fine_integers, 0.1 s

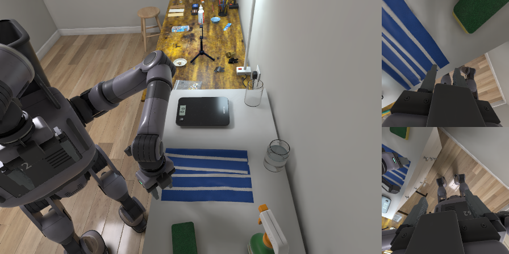R 338 48 1227, 0 0 -100, 0 -100 0, 94. L 447 239 1019, 0 0 -100, 2 -100 0, 42. Camera 776 119 1666, -52 40 -75, 67 74 -6
33790,4821,122738,-31405,-11,-9,9400,44700,23915,101856,-31391,-260,-21,4165

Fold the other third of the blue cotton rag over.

33808,4838,122733,-31407,-10,-6,9400,44552,24045,99456,-31389,-263,0,4164
